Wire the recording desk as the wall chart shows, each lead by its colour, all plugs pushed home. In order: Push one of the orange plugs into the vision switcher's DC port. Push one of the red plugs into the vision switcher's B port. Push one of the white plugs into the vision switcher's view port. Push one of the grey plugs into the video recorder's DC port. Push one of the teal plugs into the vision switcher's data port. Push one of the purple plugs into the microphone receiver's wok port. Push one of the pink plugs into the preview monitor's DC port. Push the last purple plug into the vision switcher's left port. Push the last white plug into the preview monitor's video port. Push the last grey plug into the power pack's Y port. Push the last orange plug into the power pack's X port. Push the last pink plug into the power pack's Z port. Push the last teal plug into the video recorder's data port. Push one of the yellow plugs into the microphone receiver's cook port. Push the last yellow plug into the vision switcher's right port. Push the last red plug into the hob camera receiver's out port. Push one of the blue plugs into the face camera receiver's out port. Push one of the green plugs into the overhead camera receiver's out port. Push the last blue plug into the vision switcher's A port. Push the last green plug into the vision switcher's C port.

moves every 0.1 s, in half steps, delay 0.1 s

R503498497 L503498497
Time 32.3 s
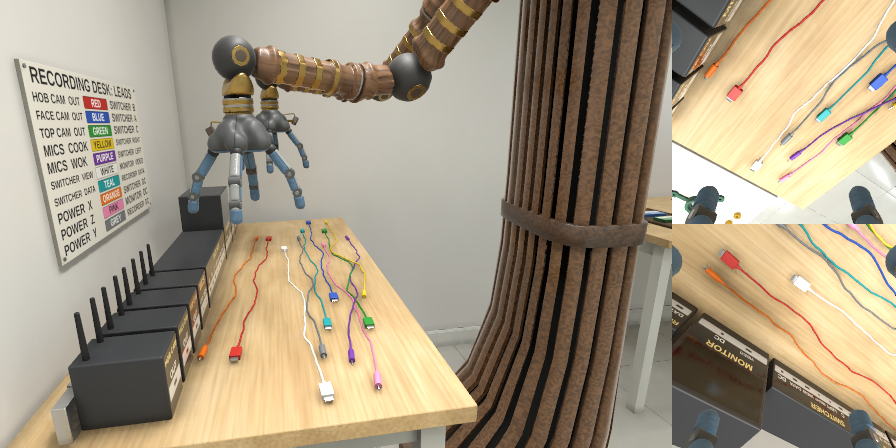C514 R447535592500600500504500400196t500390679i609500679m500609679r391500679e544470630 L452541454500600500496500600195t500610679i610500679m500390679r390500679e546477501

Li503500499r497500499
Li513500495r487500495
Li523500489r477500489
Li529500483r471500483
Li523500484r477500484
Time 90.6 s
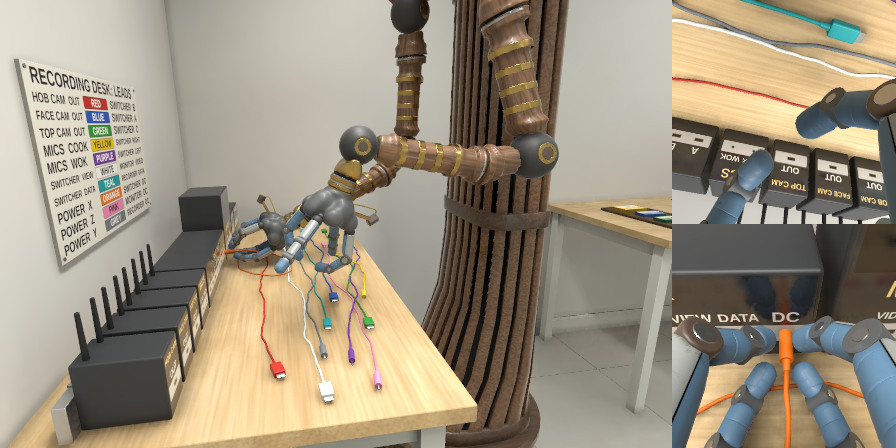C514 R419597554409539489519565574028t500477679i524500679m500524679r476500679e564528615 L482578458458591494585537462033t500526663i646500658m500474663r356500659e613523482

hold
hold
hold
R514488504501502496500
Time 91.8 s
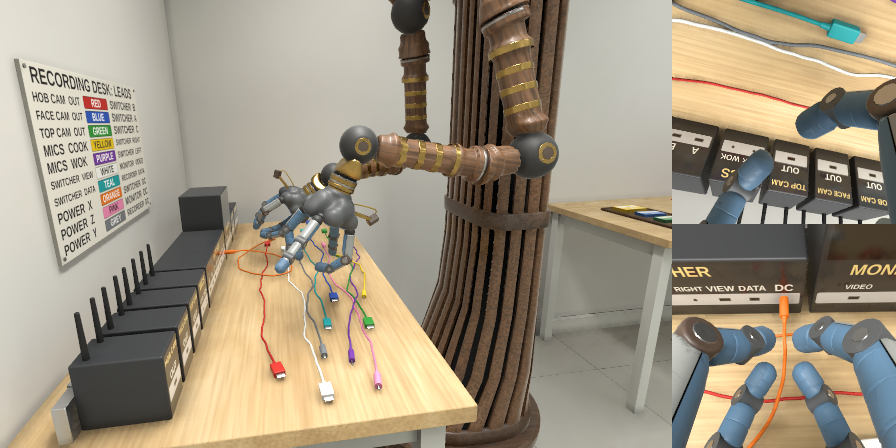C514 R440581557418556490530559575028t500477679i524500679m500524679r477500679e576526631 L482578458458591494585537462033t500526663i646500658m500474663r356500659e613523483

hold
R502498502
hold
hold
hold
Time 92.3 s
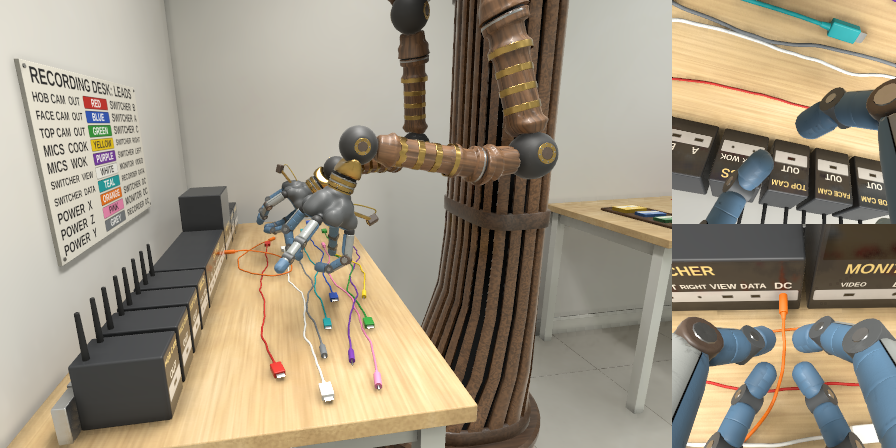C514 R442578557418557490531558575028t500477679i524500679m500524679r477500679e576526634 L482578458458591494585537462033t500526663i646500658m500474663r356500659e613523482

Lt500502502i499500501m500498502r499500499
Lt500516511i492500506m500484511r506500505
Lt500543519i480500514m500455520r518500513
Lt500566515i471500517m500435515r528500516
Lt500561504i473500514m500438504r522500511
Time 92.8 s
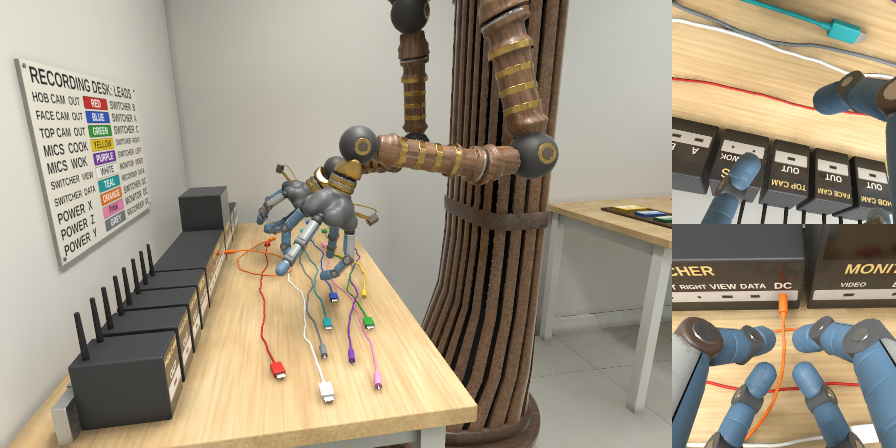C514 R442578557418557490531558575028t500477679i524500679m500524679r477500679e576526634 L482578458458591494585537462091t500556680i633500668m500445680r369500670e613523483

Lt500541496m500458496r515500505
Lt500518496m500479496r507500502
hold
hold
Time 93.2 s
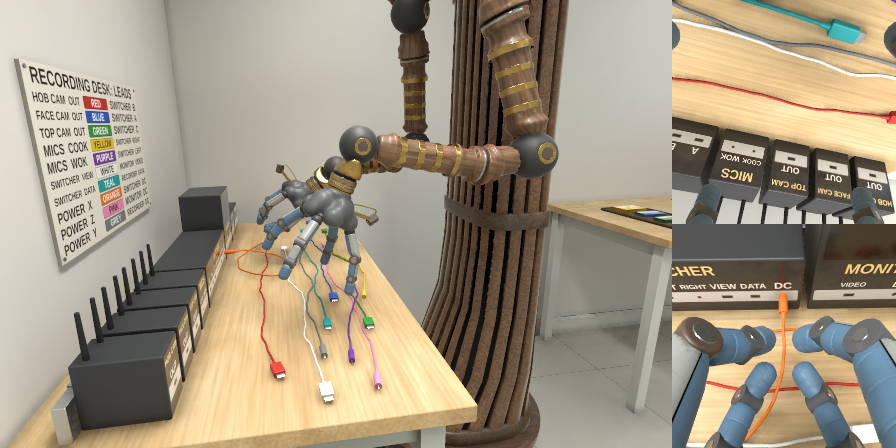C514 R442578557418557490531558575028t500477679i524500679m500524679r477500679e576526634 L482578458458591494585537462195t500609679i611500678m500392679r389500678e613523483

Rt500498501i503500501m500502501r497500501 Lm500499500
Rt500480506i517500506m500519505r480500507
Rt500455509i565500506m500549508r435500506
Rt500434503i604500487m500572501r404500492
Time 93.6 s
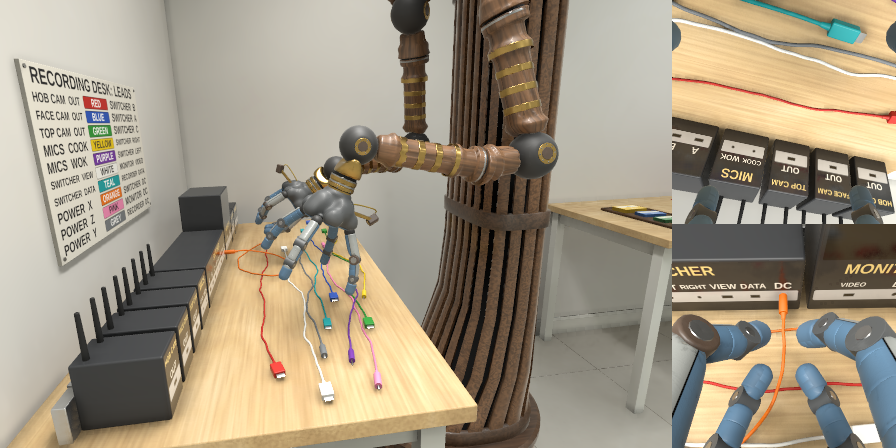C514 R442578557418557490531558575050t500465683i534500683m500534683r465500684e576526634 L482578458458591494585537462195t500610679i610500679m500390679r390500679e613523483

Rt500440496i598500474m500565495r405500474
Rt500460492m500542492
Rt500480493m500519494
Ri510500492r488500491
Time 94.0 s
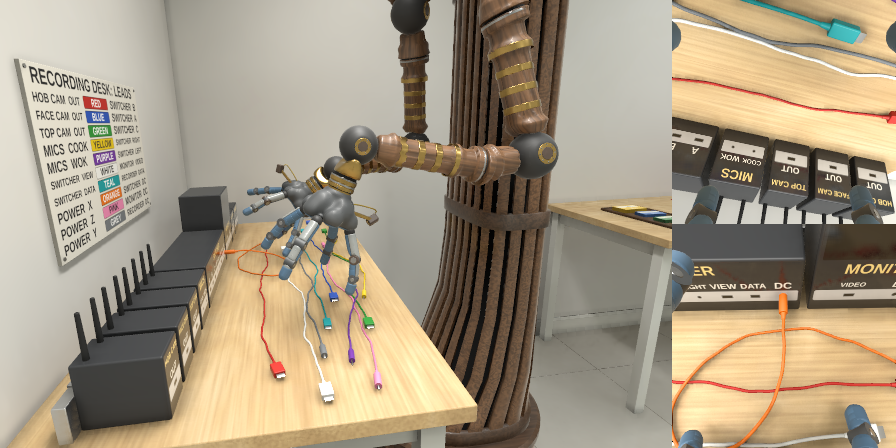C514 R442578557418557490531558575191t500395681i640500663m500606681r363500665e576526634 L482578458458591494585537462195t500610679i610500679m500390679r390500679e613523483

hold
R502498502498502500500t500509500m500497499r496500497 L500500500498500502500t500495500i495500500m500504500r504500500
R499494510492508499500t500517500m500491500 L499504494490502502500t500490500i490500500m500509500r509500500
R495490518486516496500t500513500m500488500 L498508490480504501500t500488500i488500500m500511500r511500500
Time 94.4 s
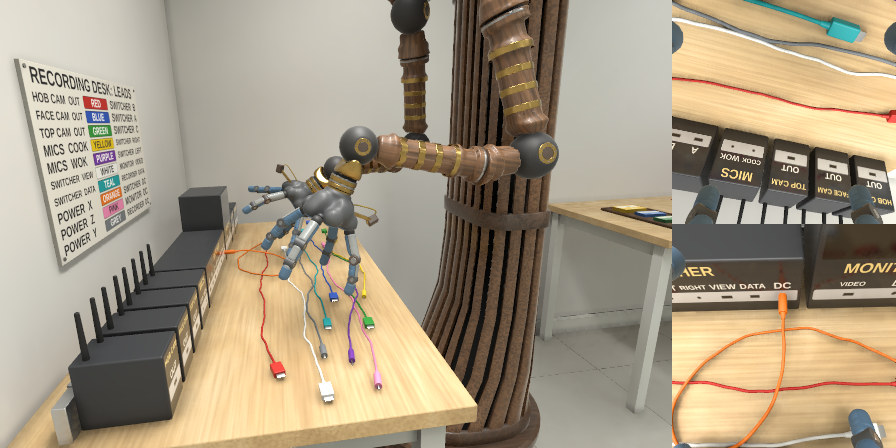C514 R442577558418557491534560573185t500400679i646500657m500605679r354500658e576526634 L482578457457590491584536460189t500604679i605500679m500395679r395500679e614523482

R494486523481522495500t500507500m500488500 L494508487471506502500t500491500i488500500m500511500r511500500
R494484525477526494500t500503500m500489500 L490506486465510505500t500494500i488500500m500511500r511500500
R494486527477528492500t500503500m500489500 L488502488463512507500t500495500i488500500m500511500r511500500
R494486525477528494500t500505500m500489500 L487496492464512509500t500495500i488500500m500511500r511500500
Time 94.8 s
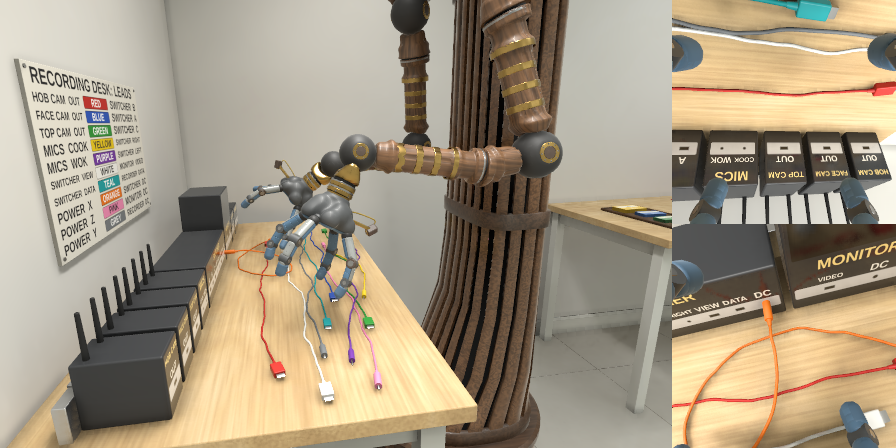C514 R441575563420559496547567557164t500408679i646500657m500592679r354500658e577526633 L480580454455586475581528449167t500594679i591500679m500408679r408500679e615523481

R496484528477530494500t500507500m500489500 L486492498466514509500t500493500i488500500m500511500r511500500
R498486528477530494500t500508500m500489500 L484490502466516509500t500492500i488500500m500511500r511500500
R496488526477528494500t500508500m500488500 L481486507468516509500t500492500i488500500m500511500r511500500
R496488526476528496500t500507500m500488500 L482482513470518512500t500491500i488500500m500511500r511500500
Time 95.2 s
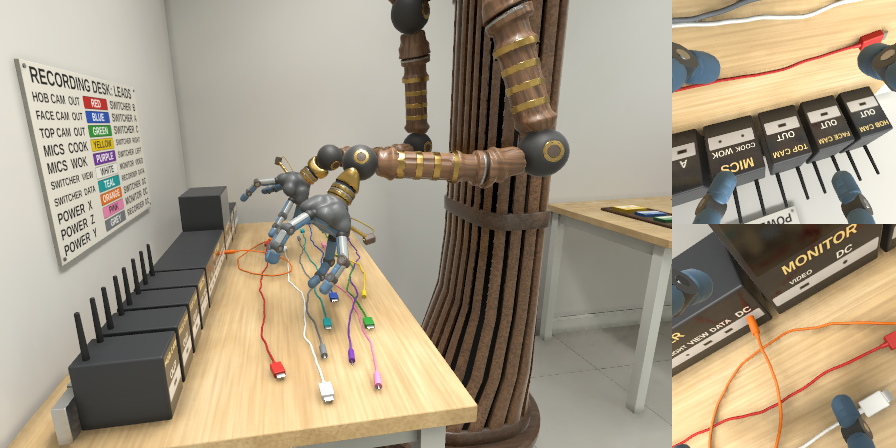C514 R440573569422563502560573532142t500416679i646500657m500578679r354500658e577526631 L476578452446575461573517434145t500585679i576500679m500421679r421500679e617522479

R498488526476528496500t500507500m500488500 L483480520470520512500t500491500i488500500m500511500r511500500
R500488526479528495500t500507500m500488500 L482480524470520510500t500491500i488500500m500512500r512500500e509494483
R500490526479530495500t500508500m500488500 L481478530470522510500t500491500i488500500m500512500r512500500
R500492524478530497500t500508500m500488500 L481478534472524512500t500490500i488500500m500512500r512500500
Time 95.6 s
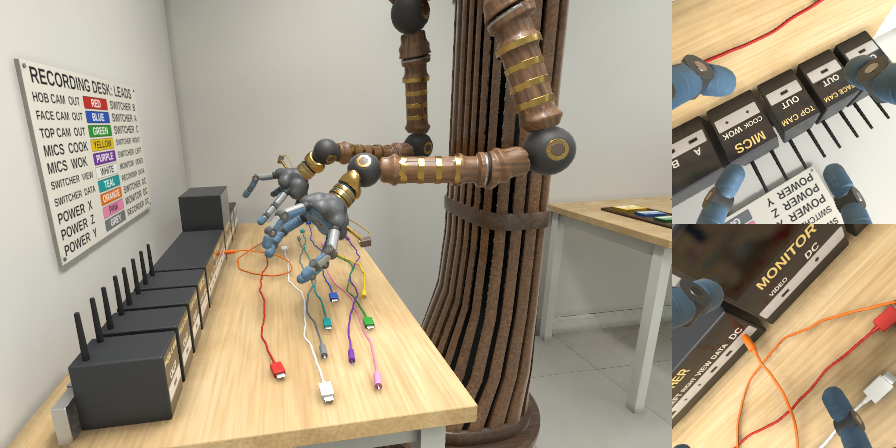C514 R439570575425566507566575505119t500426679i646500657m500564679r354500658e577527629 L471573456435561454561506421120t500574679i562500679m500435679r435500679e619521477

R500494526478530497500t500511500m500488500 L484478538474524512500t500488500i488500500m500513500r513500500
R502494525478530497500t500512500m500487500 L487478547474524510500t500488500i488500500m500513500r513500500
R502494525478530497500t500512500m500487495 L488478551474526510500t500488500i488500500m500513500r513500500
R502496525478530497500t500512500m500487490 L488480555476528513500t500488500i488500500m500513500r513500500
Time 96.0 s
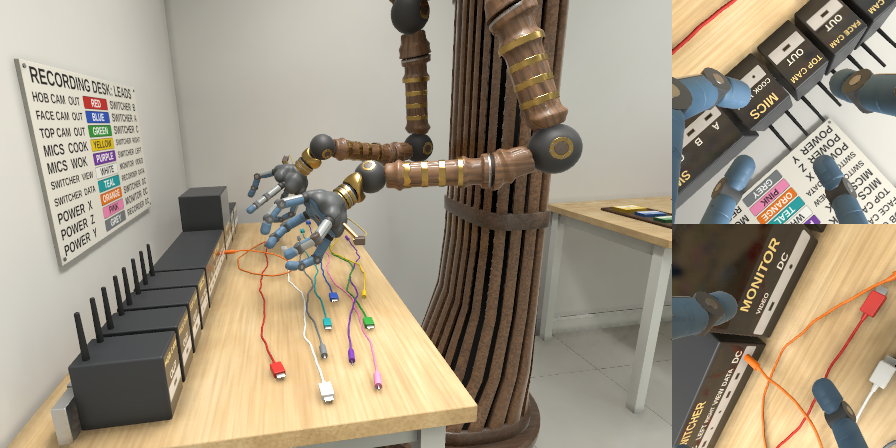C514 R439569581430570512566571473086t500441679i646500657m500546678r354500658e577527627 L466567467421544458543491410086t500558679i546500679m500452679r452500679e622519473

R502498525480530497500t500513500m500489487 L491480557478528511500t500488500i488500500m500513500r513500500
R503498523480530497500t500513496m500489489 L497482562478528511500t500488500i487500500m500514500r513500500
R503498523480530497500t500513490m500489493 L498484564478528511500t500488500i494500500m500508500r508500500
R502500525480530497500t500511487m500491497 L502486567478528509500t500488500i494500500m500507499r507500499
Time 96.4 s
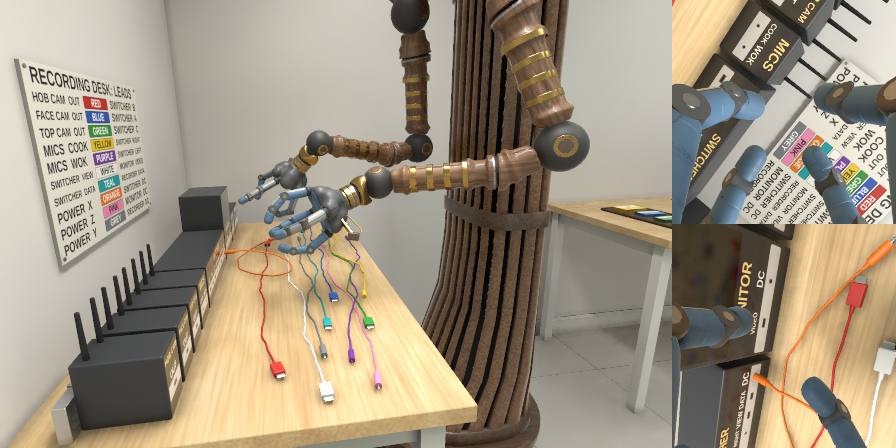C514 R439569585434573516559564451058t500456677i646500657m500533665r354500658e576527625 L464564479411533467527479406059t500544679i533500679m500466680r465500680e623518471

R503504523480532497500t500511488 L505488572478530509500t500488500m500504499r505500499e504492476
R503506523480532497500t500510493 L509490574478530509500t500499499i495500498m500505498r505500498e502492474
R503506521482532497500t500508497 L513494575478530509500t500499500i498500500m500501500r501500500
R505506523482532497500t500505499 L517496577480532509500t500498500i499500500
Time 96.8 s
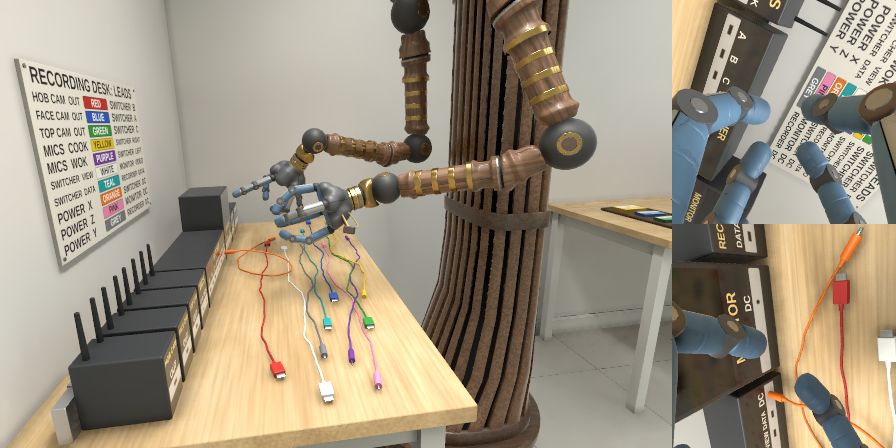C514 R440570590440577520546554429037t500470663i646500657m500526663r354500658e575527623 L465561495404523483508465407043t500534679i528500678m500471678r471500678e624517467

R505506521482532497500t500499502m500498499 L523498578481532507500t500494499i495500498m500505498r505500498
R505508519482532497500t500494502i497500502m500495497r503500503 L527500579481532507500t500499500i500499500m500501500r500499500
R505510519482534497500t500496500i499500500m499500500r500499500 L531502579481532507500t500499500i501500500
R505512519484534498500t500504498i501500499m500501501r500500499 L535506578481532507500t500497499i497500499m500503499r503500499
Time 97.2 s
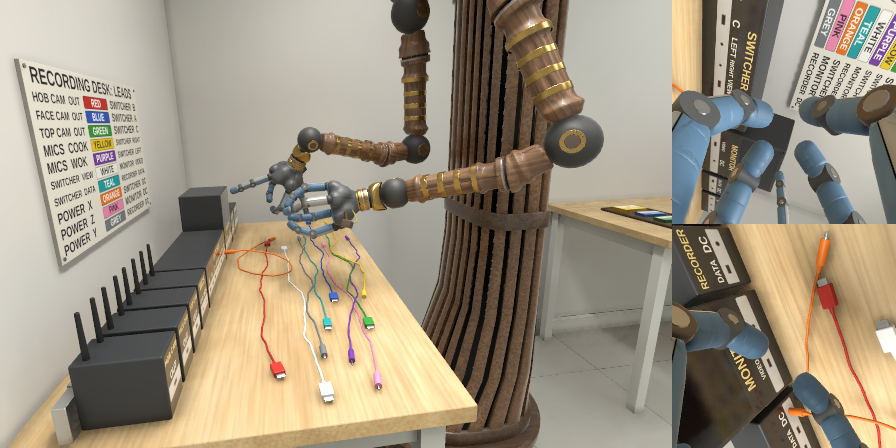C514 R441572595446581523527542413035t500469665i644500659m500523661r355500659e573528621 L470561513402517503489451414038t500531678i527500678m500473678r473500678e624515462

R505512519484532498500i501500499m500500501r500500499 L539510577481532505500t500497501i502500501m500498501r499500501
R504512517484532498500t500502500i501500499m500501501r498500498 L543512577481532505500t500498499i497500499m500503499r503500499
R506514517484534498500t500502500r495500496 L549514576481532505500t500500501i503500501m500497501r498500501
R506516517486534498500r495500496 L548514568483530506500
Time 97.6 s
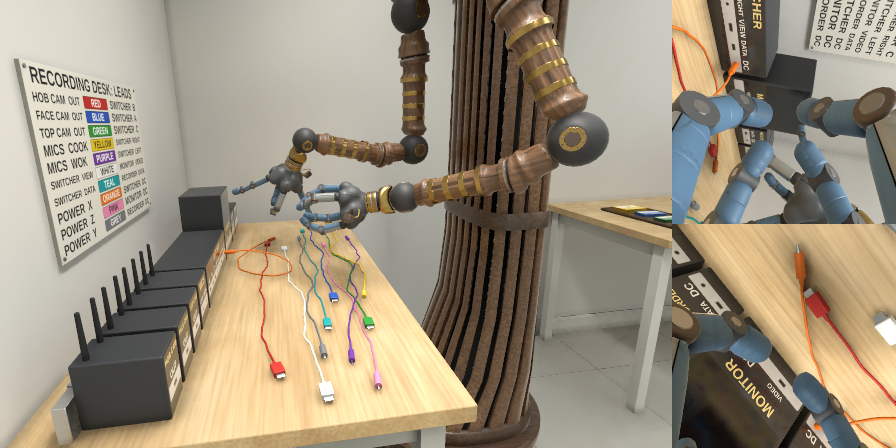C514 R442576599454585525504530405032t500473663i645500658m500524663r359500662e571528619 L478563531404515524472438427035t500528678i526500678m500474678r473500678e622513455

R506516517486534496500r496500496 L539512552487524504500
R506516515486534496500r499500499 L527508534491516503500
R506518515486534496500r498500498 L514504516496508501500
R506520513486534496500
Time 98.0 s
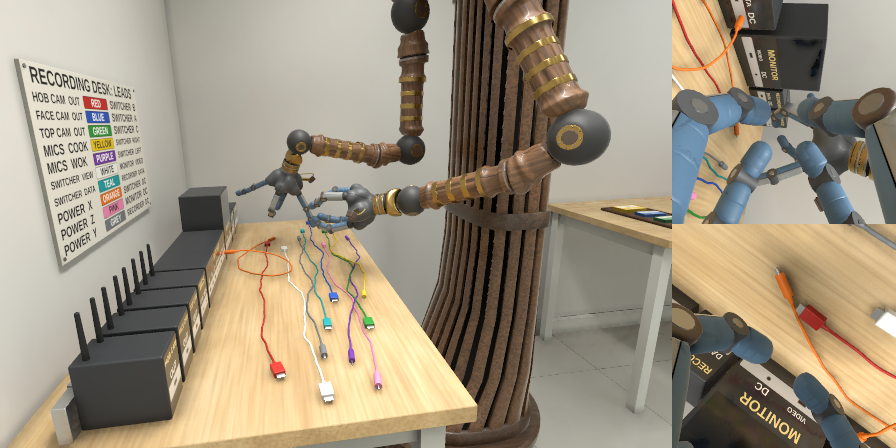C514 R443580602463589527479520404031t500475663i646500657m500525663r356500660e568528617 L486566541408515536464431438038t500529679i528500679m500471679r472500679e619512450

R506520511486534496500
R504522511486534496500
R504522511488536496500
R505520509488536496500
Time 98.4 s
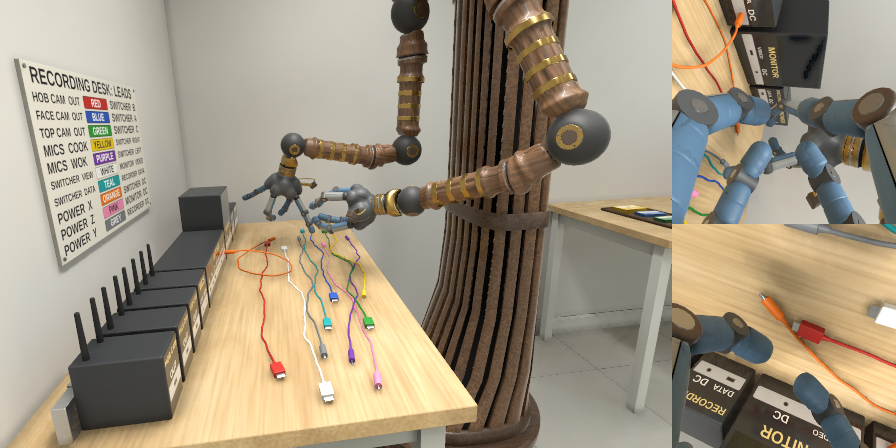C514 R444585604472592526454511412031t500475663i646500657m500525663r356500659e564528615 L486566541408515537463431438038t500529679i529500679m500471679r472500679e619512450

R505520507486534496500
R505522507487534494500
R501522506487534494500
R499520504487534494500
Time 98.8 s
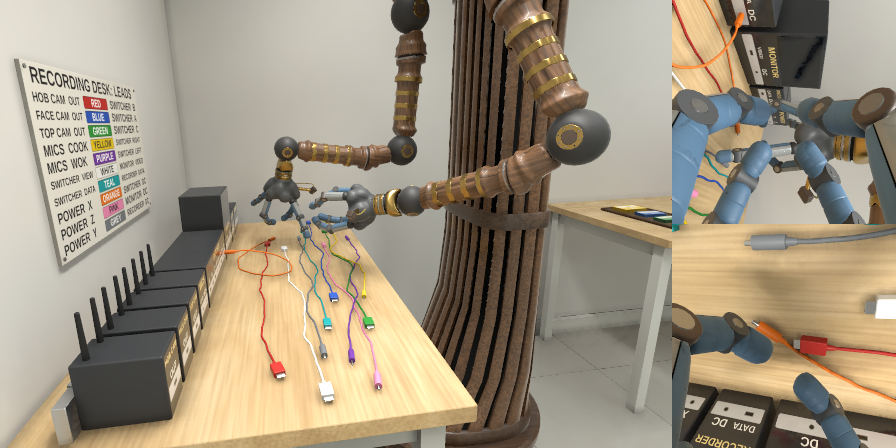C514 R445590605482596523432506426031t500475663i646500657m500525663r356500659e560528613 L486566541408515537463431438038t500529679i529500679m500471679r472500679e619512449

R498520502486534496500
R492518501486534496500
R490516502487534494500
R485512504487534494500
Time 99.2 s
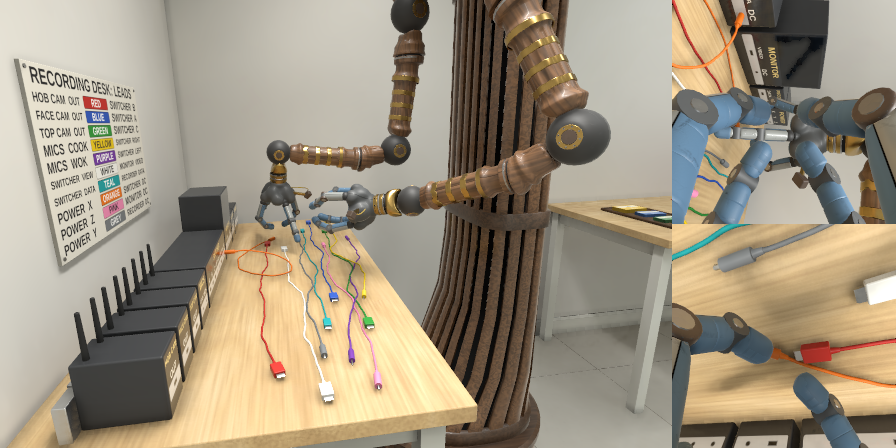C514 R444595606492598517416502447031t500475663i646500657m500525663r356500659e554528612 L486566541408515537463431438038t500529679i529500679m500471679r472500679e619512449

R479510503484534496500
R473506504484534498500
R471502508484532498500
R468498509484530498500
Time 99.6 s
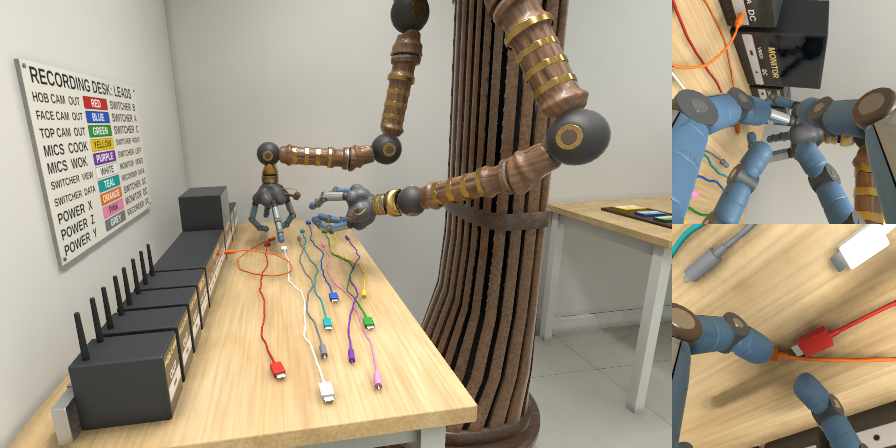C514 R439597606498600507404500470031t500475663i646500657m500525663r356500659e545526610 L486566541408515537463431438038t500529679i529500679m500471679r472500679e619512449

R473496508488524498500
R481496507492516499500
hold
R500498502
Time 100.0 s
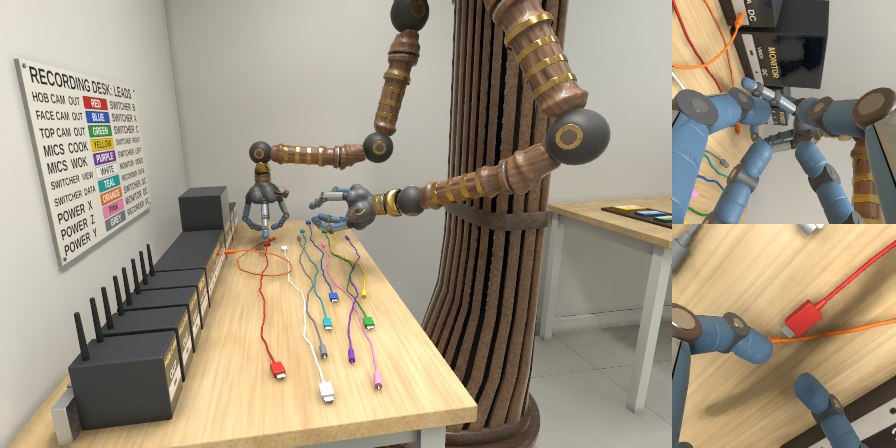C514 R433597607500600499401500486031t500475663i646500657m500525663r356500659e538525609 L486566541408515537463431438038t500529679i529500679m500471679r472500679e619512449

hold
hold
R503514494500502500500
R506528489502504500500
